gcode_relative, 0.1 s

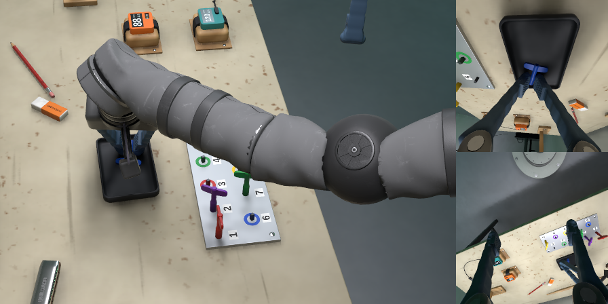R 399 -115 1036, 0 0 -100, -6 100 0, 124. L 710 16 821, 7 -42 -90, 99 16 0, 8. Camera 471 837 1678, 7 -69 -72, -99 -15 5

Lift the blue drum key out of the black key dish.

T2 G91 G1 X-0.1 Y2.7 Z7.0 A0.5 B0.0 C0.5 S7.1
